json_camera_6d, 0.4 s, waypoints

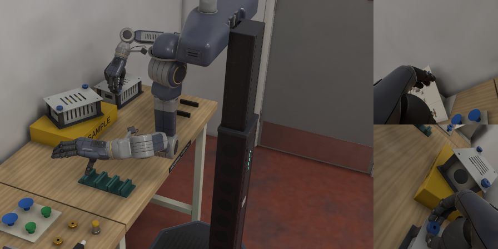R -304 -158 2195, -3 84 54, -44 47 -76, 18, tips 15 31 124, 24 64 125, 6 66 125, -10 40 61, -21 40 55. L -355 116 1535, -67 61 43, 74 59 32, 96, tips 15 12 123, 21 -106 124, 4 -106 125, -13 -107 122, -28 -104 102. Base. Camera 2009, 4 -84 -54
{"right": {"position": [-0.304, -0.158, 2.195], "rotation": [0.897, 0.262, -0.355, -0.441, 0.475, -0.762], "gripper": 0.018, "thumb": [0.015, 0.031, 0.124], "index": [0.024, 0.064, 0.125], "middle": [0.006, 0.066, 0.125], "ring": [-0.010, 0.040, 0.061], "little": [-0.021, 0.040, 0.055]}, "left": {"position": [-0.355, 0.116, 1.535], "rotation": [0.056, -0.536, 0.843, 0.741, 0.588, 0.324], "gripper": 0.096, "thumb": [0.015, 0.012, 0.123], "index": [0.021, -0.106, 0.124], "middle": [0.004, -0.106, 0.125], "ring": [-0.013, -0.107, 0.122], "little": [-0.028, -0.104, 0.102]}, "base": [0.000, 0.000, 0.000]}

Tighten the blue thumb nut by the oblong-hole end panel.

{"right": {"position": [-0.304, -0.156, 2.194], "rotation": [0.260, 0.524, -0.811, -0.965, 0.118, -0.233], "gripper": 0.002, "thumb": [0.017, 0.045, 0.120], "index": [0.022, 0.055, 0.123], "middle": [0.006, 0.057, 0.122], "ring": [-0.010, 0.042, 0.057], "little": [-0.021, 0.041, 0.052]}, "left": {"position": [-0.355, 0.116, 1.534], "rotation": [0.056, -0.535, 0.843, 0.741, 0.588, 0.324], "gripper": 0.096, "thumb": [0.015, 0.012, 0.123], "index": [0.021, -0.106, 0.124], "middle": [0.004, -0.106, 0.125], "ring": [-0.013, -0.107, 0.122], "little": [-0.028, -0.104, 0.102]}, "base": [0.000, 0.000, 0.000]}
